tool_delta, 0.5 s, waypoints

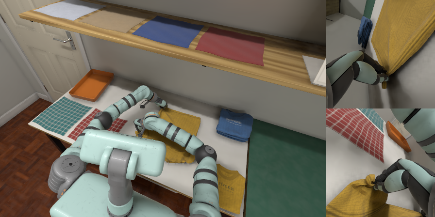R -99 803 558, -2 100 2, -69 -3 73, 0, tips 11 33 105, 18 40 105, 3 43 106. L 42 817 754, 20 91 36, -95 9 30, 0, tips 13 -31 105, 18 -43 106, 4 -40 105. Base. Camera 1641, 4 74 67, 100 -5 0

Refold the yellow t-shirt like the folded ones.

R493488469500500490500t508542473i495473483m502484490 L495494488499500500500t506459473i496529482m501513492 B500500500
